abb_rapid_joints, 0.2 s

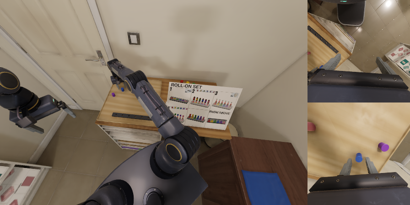R joints -5 79 -19 27 -2 73 18, 703 -190 53, 4 -1 -100, 27 96 0, 42. L joints -16 13 4 95 -20 80 25, 413 167 324, 0 0 -100, 0 100 0, 110. Torso joints 586. Base. Head -35 55. Camera 32 -41 739, 47 -33 -82, -58 -82 0
T_ROB_R: MoveAbsJ [-5.2,78.9,-19.0,27.2,-2.4,72.5,17.8], vmax, fine, tool0;
T_ROB_R: g_MoveTo 42.5;
T_ROB_L: MoveAbsJ [-15.8,12.7,4.0,95.3,-20.1,79.7,24.7], vmax, fine, tool0;
T_ROB_L: g_MoveTo 110.0;
Set_torso [586.1];
Set_base [0.0,0.0,0.0];
Set_head [-35.2,55.1];

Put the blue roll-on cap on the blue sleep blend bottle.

T_ROB_R: MoveAbsJ [-4.6,80.6,-18.9,26.9,-2.4,71.0,17.8], vmax, fine, tool0;
